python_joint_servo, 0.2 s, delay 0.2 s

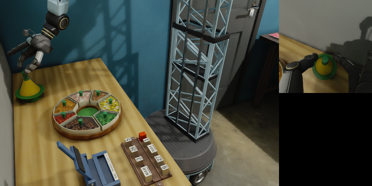R joints 14 76 -12 93 -40 -47 111, 844 -217 993, 75 13 -65, 17 -98 0, 46, tips 0 -35 176, 30 125 157, 0 33 178, -30 125 157. Torso joints 891. Camera 983 915 1525, -48 -68 -56, -82 58 0
arm.servo_j([0.248, 1.334, -0.209, 1.621, -0.697, -0.821, 1.938])
arm.gripper.move(0.046)
arm.move_thumb(0.000, -0.035, 0.176)
arm.move_index(0.030, 0.125, 0.157)
arm.move_middle(0.000, 0.033, 0.178)
arm.move_ring(-0.030, 0.125, 0.157)
torso.move(0.891)

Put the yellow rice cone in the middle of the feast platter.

arm.servo_j([0.252, 1.374, -0.201, 1.588, -0.685, -0.823, 1.925])
arm.gripper.move(0.030)
arm.move_thumb(0.000, -0.027, 0.176)
arm.move_middle(0.000, 0.027, 0.178)
